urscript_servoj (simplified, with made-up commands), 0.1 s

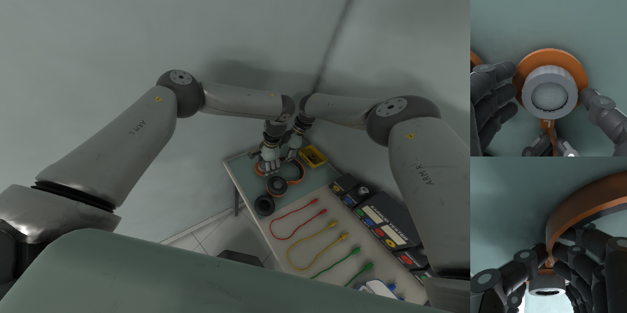R joints 95 6 -140 48 -47 62 -83, 614 -104 26, -34 30 -89, -66 -75 0, 0, tips 0 -8 143, 23 13 143, 0 8 146, -23 11 146. L joints 94 -2 -111 71 -71 11 17, 551 -40 38, -1 0 -100, 83 56 -1, 63, tips 0 41 145, 23 -39 147, 0 -39 146, -23 -39 146. Torso joints 707. Base. Camera 129 14 624, 60 12 -79, 19 -98 0
right: servoj([1.6577, 0.1014, -2.4490, 0.8460, -0.8236, 1.0743, -1.4400])
right: rq_move(255)
right: set_thumb([0.000, -0.008, 0.143])
right: set_index([0.023, 0.013, 0.143])
right: set_middle([0.000, 0.008, 0.146])
right: set_ring([-0.023, 0.011, 0.146])
left: servoj([1.6442, -0.0285, -1.9410, 1.2415, -1.2457, 0.1953, 0.3047])
left: rq_move(129)
left: set_thumb([0.000, 0.041, 0.145])
left: set_index([0.023, -0.039, 0.147])
left: set_middle([0.000, -0.039, 0.146])
left: set_ring([-0.023, -0.039, 0.146])
set_torso([0.707])
set_base([0.000, 0.000, 0.0000])

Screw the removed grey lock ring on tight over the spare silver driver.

right: servoj([1.6521, 0.1054, -2.4429, 0.8504, -0.8209, 1.0580, -1.4395])
right: set_thumb([0.000, 0.020, 0.125])
right: set_index([0.023, 0.001, 0.137])
right: set_middle([0.000, -0.014, 0.135])
right: set_ring([-0.023, -0.009, 0.137])
left: servoj([1.6459, -0.0315, -1.9523, 1.2379, -1.2393, 0.2060, 0.7933])
left: set_middle([0.000, -0.040, 0.146])
left: set_ring([-0.023, -0.039, 0.147])
set_torso([0.708])
set_base([0.000, 0.000, 0.0001])
